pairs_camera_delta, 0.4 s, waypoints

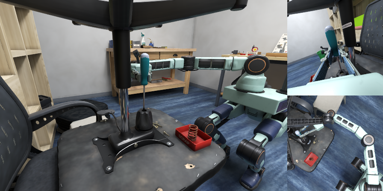R 1 -68 502, 10 33 -94, -99 1 -10, 21. Base. Camera 886, 0 -94 -33

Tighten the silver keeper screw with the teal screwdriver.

position x=+1 y=+5 z=+2 rotation rx=+0.0 ry=+2.6 rz=+0.9 grip=-21 | base forward=+0 left=+0 turn_left=+0.0
